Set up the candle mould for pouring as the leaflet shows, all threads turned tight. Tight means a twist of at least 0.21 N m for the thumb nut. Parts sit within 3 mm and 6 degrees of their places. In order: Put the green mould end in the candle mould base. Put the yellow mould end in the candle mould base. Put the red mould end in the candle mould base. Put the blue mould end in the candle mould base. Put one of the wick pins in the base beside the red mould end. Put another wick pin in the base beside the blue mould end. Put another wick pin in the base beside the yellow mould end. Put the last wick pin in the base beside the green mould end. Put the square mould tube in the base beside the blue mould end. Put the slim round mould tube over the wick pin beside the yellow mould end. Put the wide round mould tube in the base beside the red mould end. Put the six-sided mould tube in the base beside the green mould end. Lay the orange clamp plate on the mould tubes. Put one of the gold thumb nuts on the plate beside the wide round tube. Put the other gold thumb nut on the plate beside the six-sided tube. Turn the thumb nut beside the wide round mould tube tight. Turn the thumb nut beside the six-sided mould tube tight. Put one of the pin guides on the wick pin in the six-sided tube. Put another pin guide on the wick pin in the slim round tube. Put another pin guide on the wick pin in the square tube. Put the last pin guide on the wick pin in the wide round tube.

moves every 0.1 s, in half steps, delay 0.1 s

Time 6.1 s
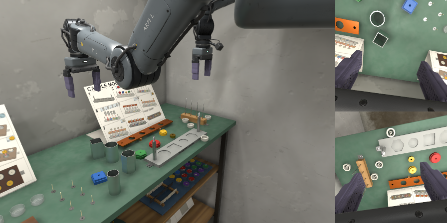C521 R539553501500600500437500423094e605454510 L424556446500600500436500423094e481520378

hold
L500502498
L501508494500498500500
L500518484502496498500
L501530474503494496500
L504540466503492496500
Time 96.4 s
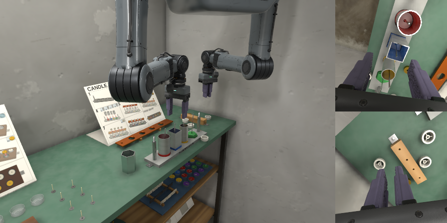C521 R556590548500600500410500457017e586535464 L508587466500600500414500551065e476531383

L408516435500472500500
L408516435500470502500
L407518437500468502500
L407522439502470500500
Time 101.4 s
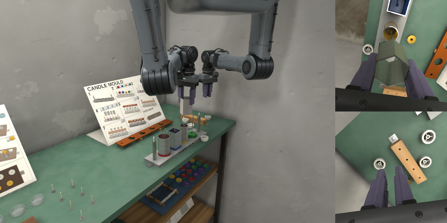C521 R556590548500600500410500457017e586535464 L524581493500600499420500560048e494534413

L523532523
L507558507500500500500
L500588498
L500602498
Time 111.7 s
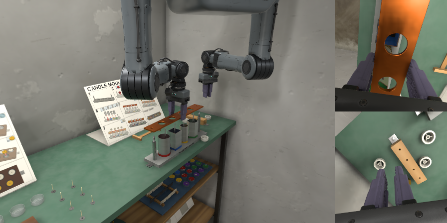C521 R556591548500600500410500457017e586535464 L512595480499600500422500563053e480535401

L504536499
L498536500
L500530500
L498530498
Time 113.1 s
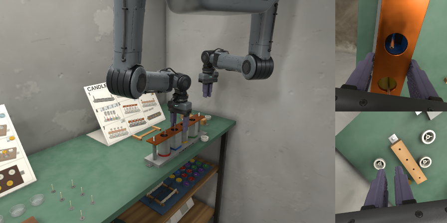C521 R556590548500600500410500457017e586535464 L513608478499600499423500563063e470535406

L500500502502500498500
R497502504500502500529 L500496502
R486518516500516500500 L500474500
R471536533500534500500 L502448502500498500500
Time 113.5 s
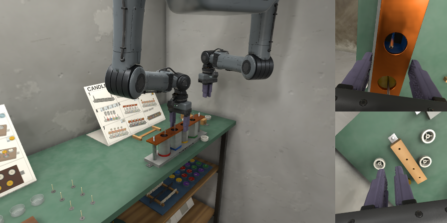C521 R556591549500600500409500459017e586535464 L513607479499600500423500564062e470535406

R459550547500550500500 L498420514498492502500
R452558554500562500500 L490406527496482503474
R452560556500568500500 L482422548491468505500
R452560554502568500500 L475454569487458506500e563498571
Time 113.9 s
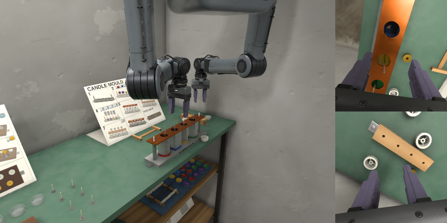C521 R547603559500600500400500499046e585535476 L512589483499600498417500555062e484535401

R452562554502568500500 L476502575485454508500e524498590
R455566551502564500500 L481546566485452506500
R463562537502548502500 L484582546485454504500
R476552525500528502500 L490602527488460502500
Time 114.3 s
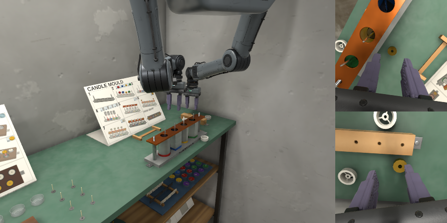C521 R537617571500600500411500546046e574532492 L507593498497599485403501523036e491534418

R490532511500512500500 L498612514494474501500
L499608510
L497588504
L498560500
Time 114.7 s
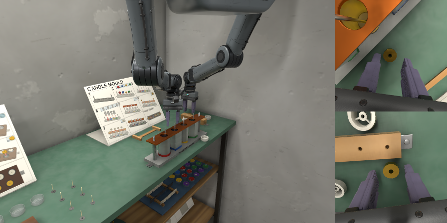C521 R535623573500600500416500554046e568529499 L506616501499598480400500507036e484533431

L500530498
hold
L500502500
L500500500500500500500
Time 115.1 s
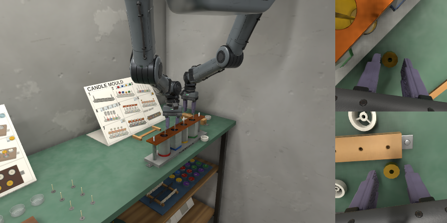C521 R535623573500600500416500554046e569529499 L506622501499598480400500508036e482532434

R500502500 L500502500
R500516502 L502516500
R500528502500498500500 L502528500500502500500
R501528504 L502530500
R502524502 L502524500
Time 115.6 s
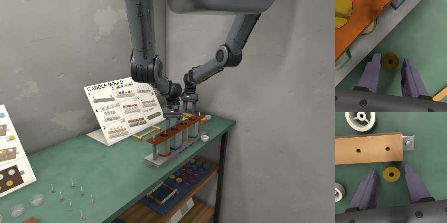C521 R535626573500600500415500553046e568528501 L506625501499598480400500508036e482531437

R500514500 L502514500
L500504500
hold
hold
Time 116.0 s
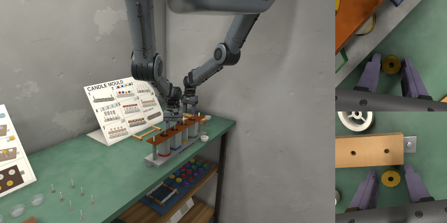C521 R535629573500600500415500553046e567527503 L507629501499598480400500508036e482530439

hold
hold
L500500500500500500488
hold
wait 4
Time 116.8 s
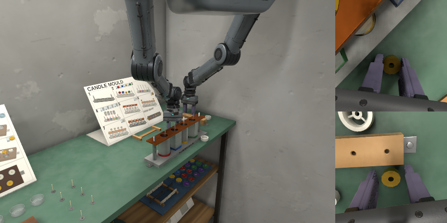C521 R535629573500600500415500553046e567527503 L507629501499598480400500508028e482530439

L500484500
L500456498500500500495
L498426488
L492400473500502500500
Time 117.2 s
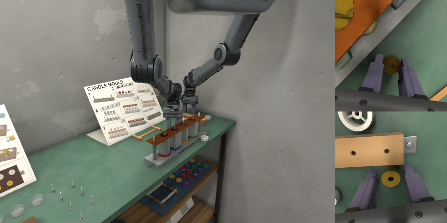C521 R535629573500600500415500553046e567527503 L507622501499598481400500508028e482531436

R500502500 L480392451
L471402430498504502500
R500500500 L465420411498506502500
L461438398
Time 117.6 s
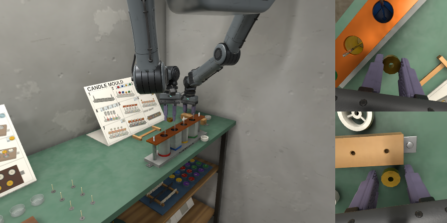C521 R535630573500600500415500553046e567527503 L502600489498598481401500511028e487535416

L458452388498504502500
L459456386498506502500e529478389
L458470388498506500500
L460492392498504500500
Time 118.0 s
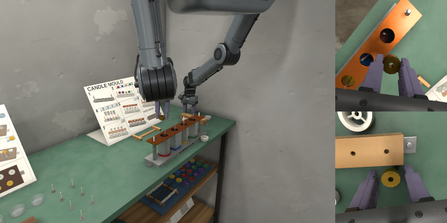C521 R535630573500600500415500553046e567527503 L493589465497598481401500515028e492532391

L469516415
L482538451
L492538481
L497518496
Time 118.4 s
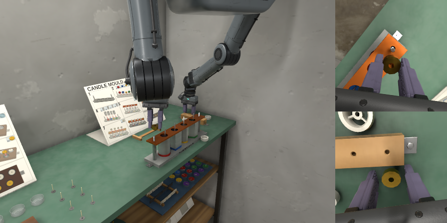C521 R535630573500600500415500553046e567527503 L487594449497598480401500516028e490527375

L500504500
hold
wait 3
L502500502
hold
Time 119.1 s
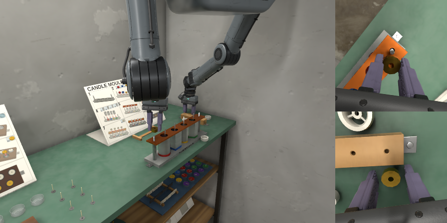C521 R535630573500600500415500553046e567527503 L487595449497598480401500516028e488527374

hold
hold
L498502488
L495508475500502500500
L497518479
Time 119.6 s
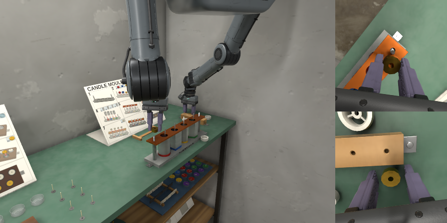C521 R535629574500600500415500553046e567527503 L487596449497598480401500516028e488527374

L499524494
L500526502
L500524500
L500514502
